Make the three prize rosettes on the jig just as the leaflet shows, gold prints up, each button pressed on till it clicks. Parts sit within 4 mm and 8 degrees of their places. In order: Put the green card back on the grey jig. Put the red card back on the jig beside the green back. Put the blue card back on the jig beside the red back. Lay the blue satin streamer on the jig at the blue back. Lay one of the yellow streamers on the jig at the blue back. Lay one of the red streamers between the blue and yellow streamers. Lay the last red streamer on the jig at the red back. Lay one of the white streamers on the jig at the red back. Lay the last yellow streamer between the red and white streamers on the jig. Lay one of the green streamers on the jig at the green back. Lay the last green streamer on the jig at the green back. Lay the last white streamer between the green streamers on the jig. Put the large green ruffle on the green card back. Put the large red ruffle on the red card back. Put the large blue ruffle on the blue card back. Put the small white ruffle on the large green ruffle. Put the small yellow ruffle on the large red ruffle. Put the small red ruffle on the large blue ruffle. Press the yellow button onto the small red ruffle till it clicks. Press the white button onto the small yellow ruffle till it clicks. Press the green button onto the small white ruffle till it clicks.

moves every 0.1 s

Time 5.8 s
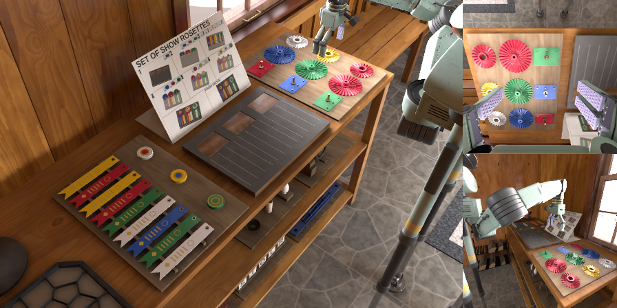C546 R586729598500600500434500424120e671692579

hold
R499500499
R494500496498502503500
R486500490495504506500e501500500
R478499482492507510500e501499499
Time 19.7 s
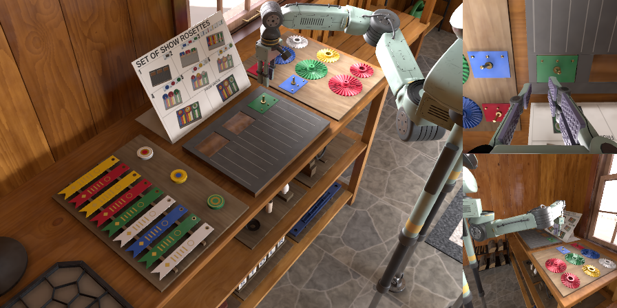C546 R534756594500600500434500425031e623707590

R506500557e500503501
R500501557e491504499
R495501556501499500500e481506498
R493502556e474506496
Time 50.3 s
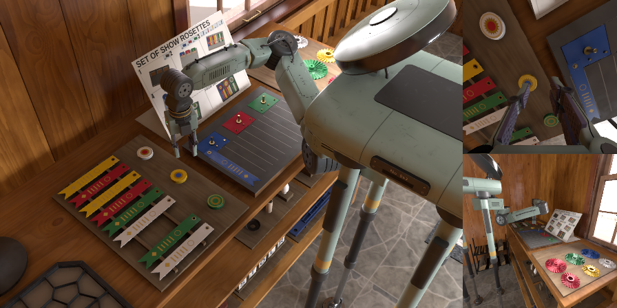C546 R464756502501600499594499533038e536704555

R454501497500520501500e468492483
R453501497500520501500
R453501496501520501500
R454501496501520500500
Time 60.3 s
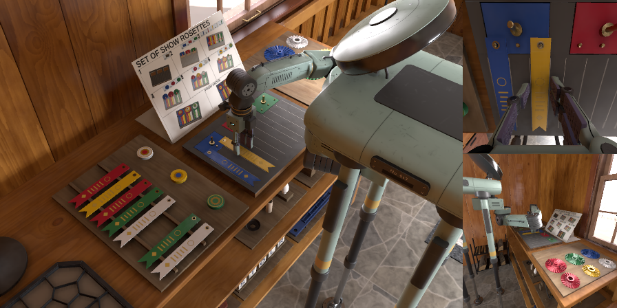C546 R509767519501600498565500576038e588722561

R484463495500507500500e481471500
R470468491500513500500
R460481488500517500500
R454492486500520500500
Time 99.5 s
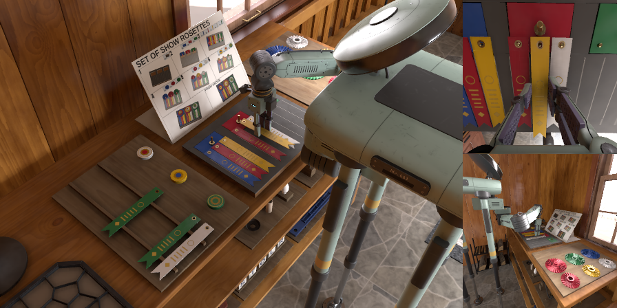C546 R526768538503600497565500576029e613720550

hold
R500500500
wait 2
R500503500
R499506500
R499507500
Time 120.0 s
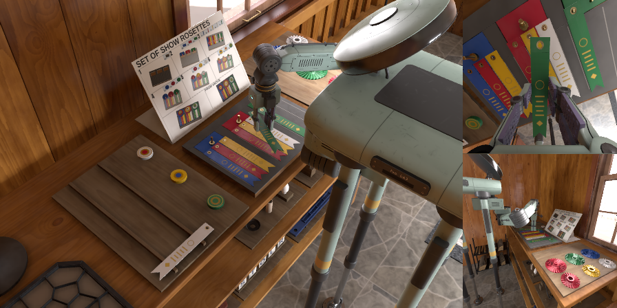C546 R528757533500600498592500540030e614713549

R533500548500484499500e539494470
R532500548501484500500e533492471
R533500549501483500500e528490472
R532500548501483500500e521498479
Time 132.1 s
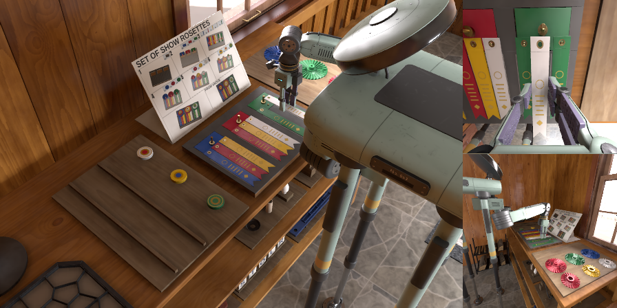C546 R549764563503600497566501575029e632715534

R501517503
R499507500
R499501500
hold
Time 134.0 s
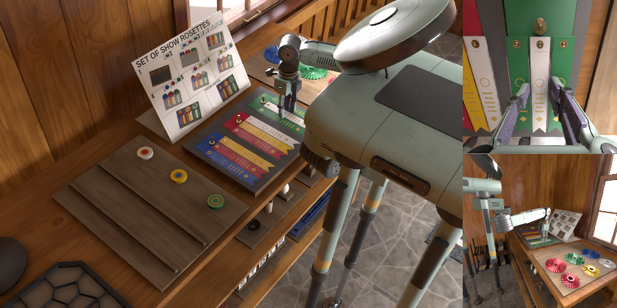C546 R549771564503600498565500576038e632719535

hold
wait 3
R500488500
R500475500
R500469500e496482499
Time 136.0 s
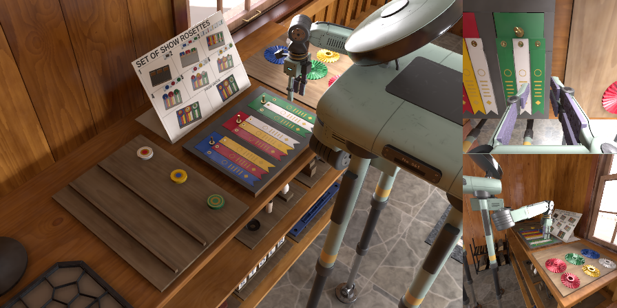C546 R558758573503600498565500576038e640712543

B498459501
B497457501
B497458500
B497458500
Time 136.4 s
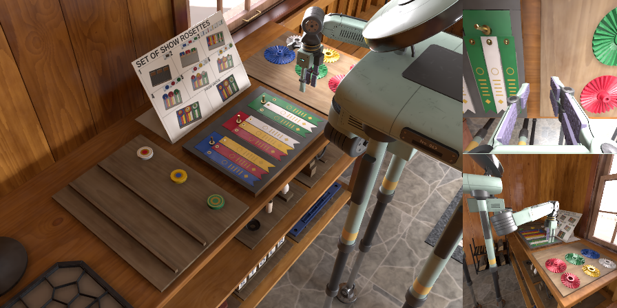C546 R570758585503600498565500576038e652712556

B498459500
B498461500
B498465500
B498471501
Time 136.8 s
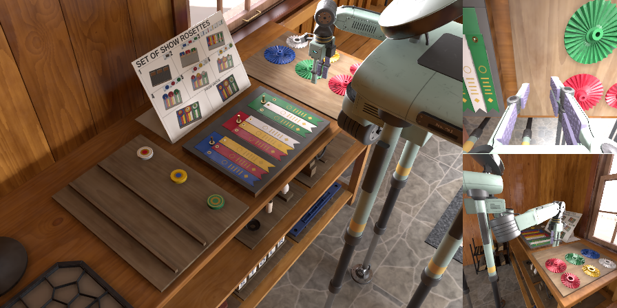C546 R581758597503600497565500576038e663712567

B498476501
B498482500
B499489500
hold
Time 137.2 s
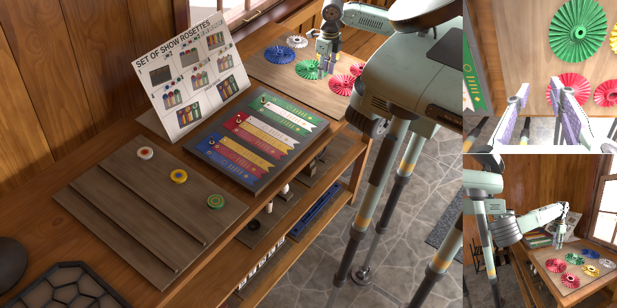C546 R587758602503600497565500576038e668712573

hold
hold
hold
hold
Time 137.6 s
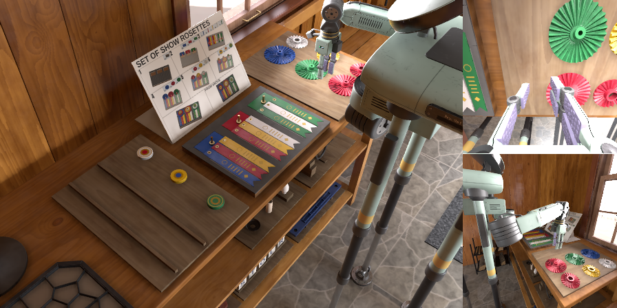C546 R586758602503600498565500576038e668712573

R498498514500504500494
R495496529501508501500
R493496544501512501500e484495514
R492499553501514501500e480496517
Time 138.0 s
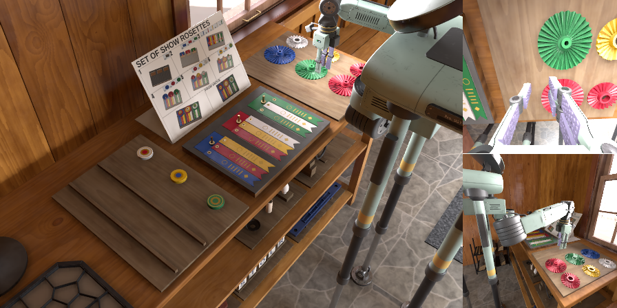C546 R585757612502600498572500569032e665712576

R491507556502515501500e478500519
R492515552502514501500e480506518
R495523535502510501500e488510512
R497526518
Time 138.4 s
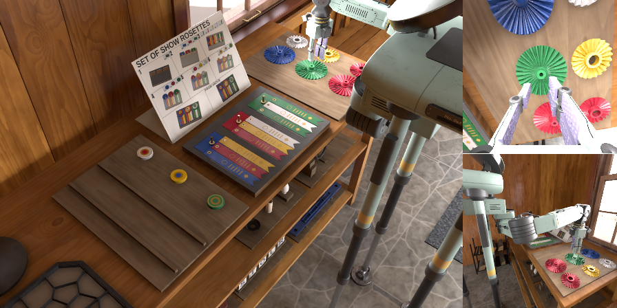C546 R582762632500600498584501555032e657713584

R498519506502502500500
hold
hold
hold
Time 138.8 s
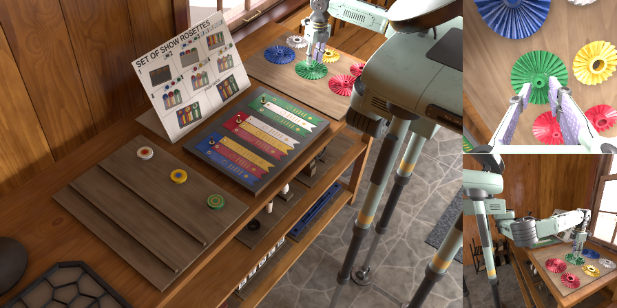C546 R581767634500600500585500553032e656716584

hold
R499507501
R499514501
R499517501
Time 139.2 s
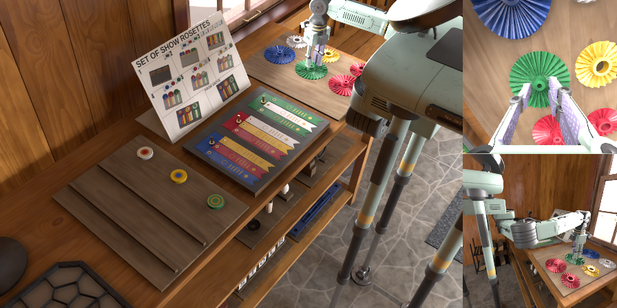C546 R581770634500600500585500553032e656717585

R500513500
R500507500500499501500
R500503500
R500501500500500500500
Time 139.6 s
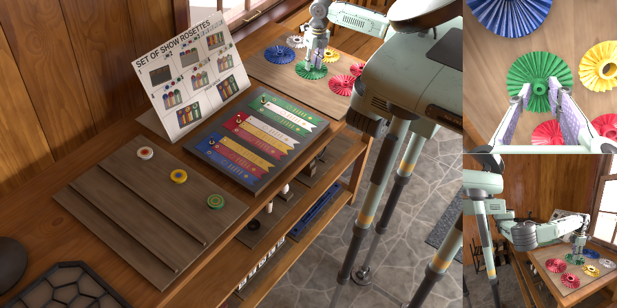C546 R581773634500600500584500554032e657720585

R500500500500500500484
R500499500500500500500
hold
R500500500
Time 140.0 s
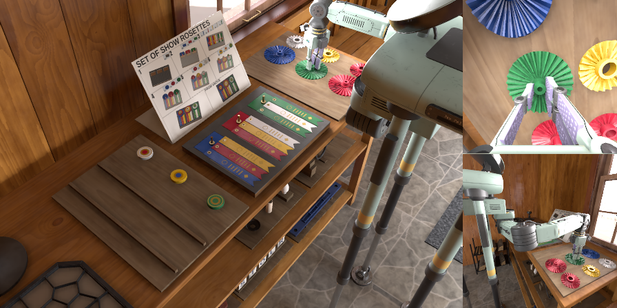C546 R581773634500600500584500554021e657720585

hold
hold
R500500500500500500495
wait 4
R499485500e499489499
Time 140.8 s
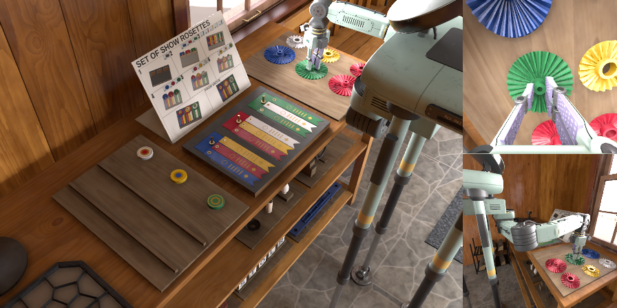C546 R581773634500600500584500554020e657720585

R498469498e498481498
R489459488500498500500e493477500
R479462477500496500500e490480502
R469476466500495499500e487485505
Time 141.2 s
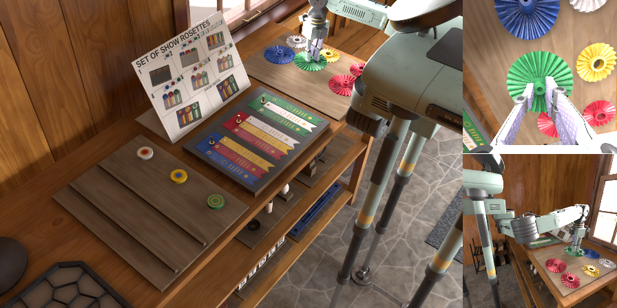C546 R577759629499600500583500556020e655712585

R463490459499494500500e485490507
R461499456499493500500e483494509
R459501455499493500500e479494511
R460500456500493500500e475494512
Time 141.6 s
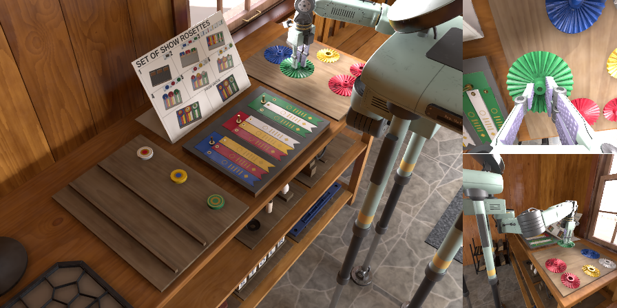C546 R561757612500600500577500563020e648708588

R460500456500493500500e472495513
R460500456499493501500e468495513
R459500455499493501500e466492512
R460500456499494500500e461493512
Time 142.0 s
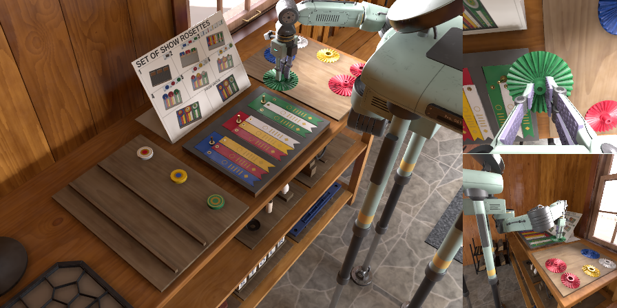C546 R545757594500600500571500571020e635705593

R462501458500494500500e459493510
R470508467500495501500e467496507
R481513478500496501500
R492509490
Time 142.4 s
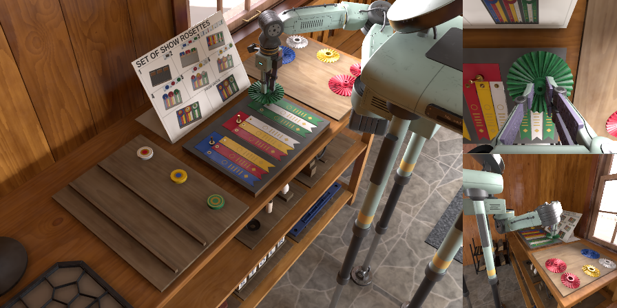C546 R532759580500600501565499576020e621703597

R497504497
hold
hold
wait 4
R500501500
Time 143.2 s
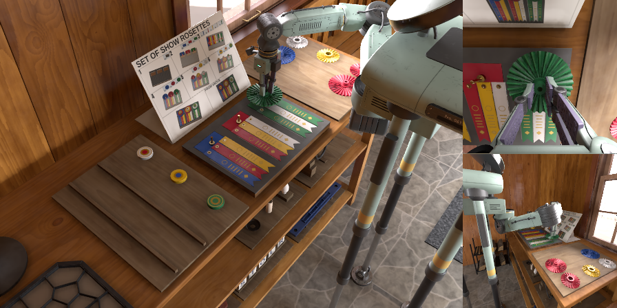C546 R531760580500600500565500576020e620704597

R499503500
R499505500
R500506500
R500506500
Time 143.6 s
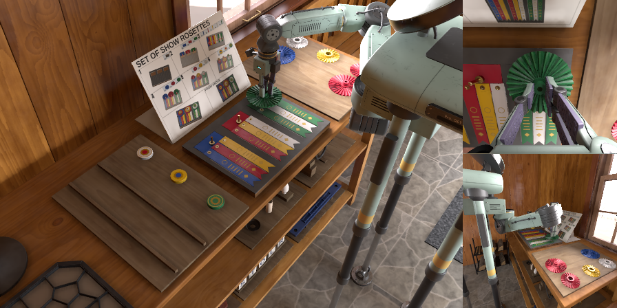C546 R531762580500600500565500576020e620705597

R500506500
R500508500
R500507500
R500506500
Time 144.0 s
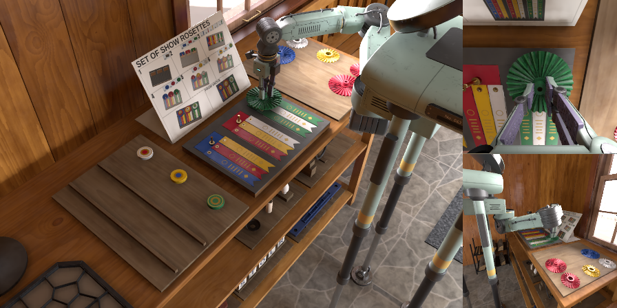C546 R531764580500600500565500576020e620706598

R500505500
R500505500
R500505500
R500506500
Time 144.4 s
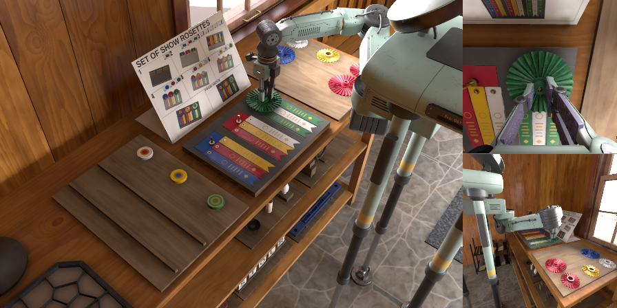C546 R531766580500600500565500576020e620707598

R500505500
hold
hold
R500500500499500500510
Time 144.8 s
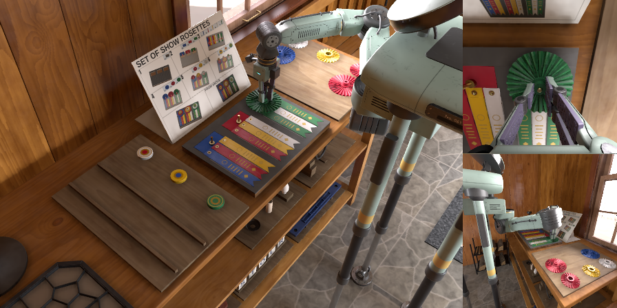C546 R531768580500600500565500576020e620708598

hold
hold
hold
hold
hold
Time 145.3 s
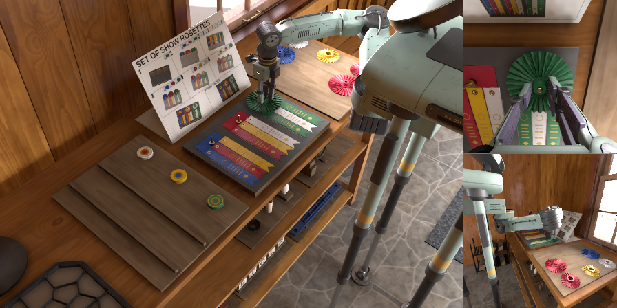C546 R531768580500600499565501576030e620708598

R504486501501501500500e504489496
R510473504e511484493
R525470510500503500500e527488490
R540479515499505500500e542497487
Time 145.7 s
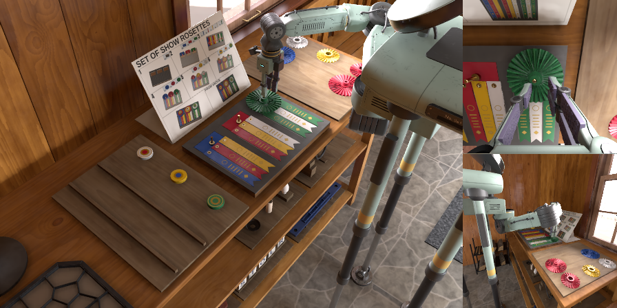C546 R536759581500600500567500575030e625704596

R551489519500507499500e552502483
R554496520500507499500e555507480
R554500520500507499500e553509477
R555501521500507500500e552511473
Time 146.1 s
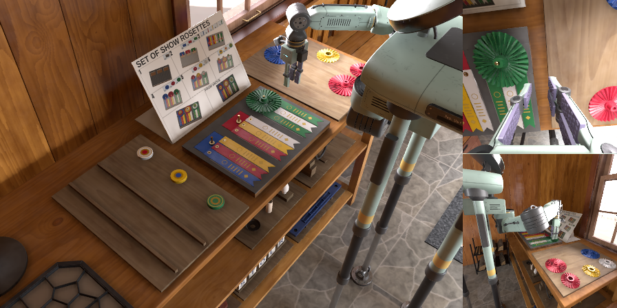C546 R557756589500600500574500568030e647706588

R555501521500507500500e547512471
R554500521500507499500e544510469
R553500520500507499500e539509468
R554500520500507499500e536510467
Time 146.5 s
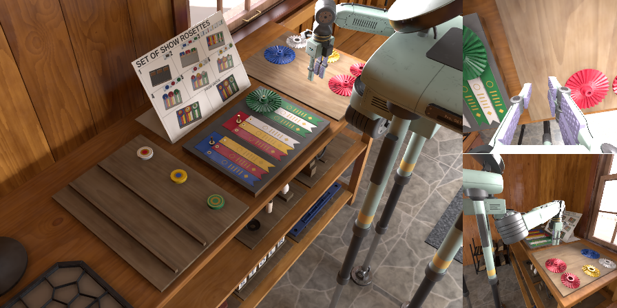C546 R580757598500600500580500560030e666711575

R553500521500507499500e532511468
R554502521500507499500e529512468
R551508519500507500500e523513471
R547515518500507499500e520514474
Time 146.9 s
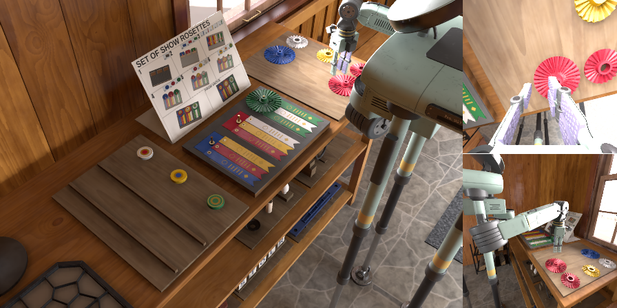C546 R602758606499600500586501552030e678716561

R532523512e513514483
R514525506
R504518502
hold
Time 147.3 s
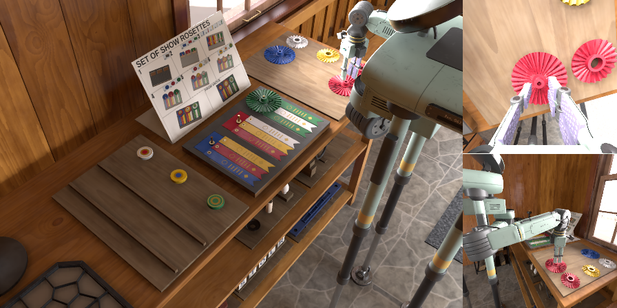C546 R611767609500600499587500549030e682722557

R499500500501501500500
hold
R500500500500500500500
hold
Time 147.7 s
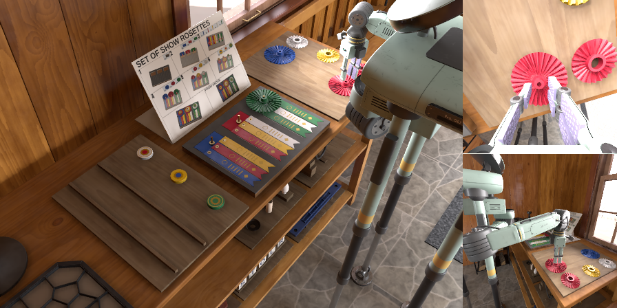C546 R611767609500600500588500548030e682722557

hold
hold
R500507500
R500514499
R500517499
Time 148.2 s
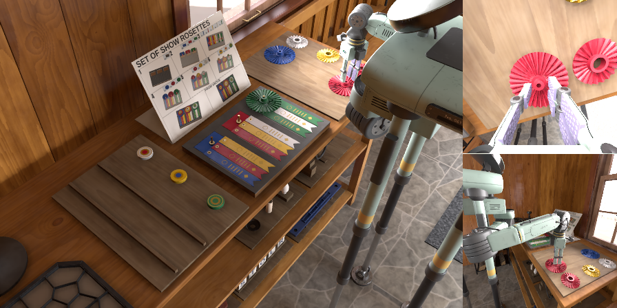C546 R611769609500600500588500548030e683724556

R499514499
R500508500
hold
hold
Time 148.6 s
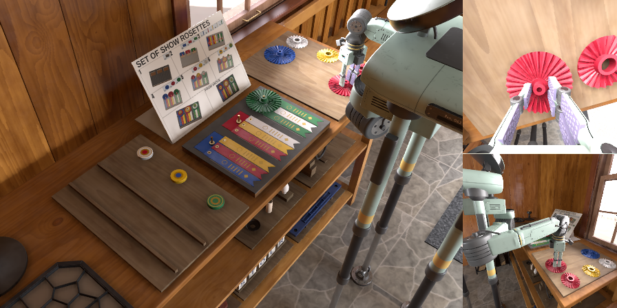C546 R611773609500600500588500548030e683726556

R500500500500500500486
hold
hold
hold
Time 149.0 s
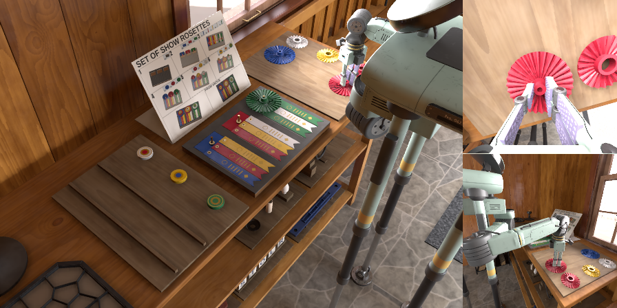C546 R611773609500600500588500548020e683726556

hold
hold
R500500500500500500495
hold
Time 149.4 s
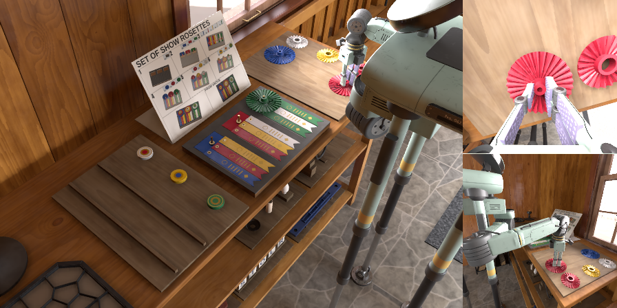C546 R611773609500600500588500548020e683726556

hold
hold
hold
R500485500e499489500
R498470499e498482501
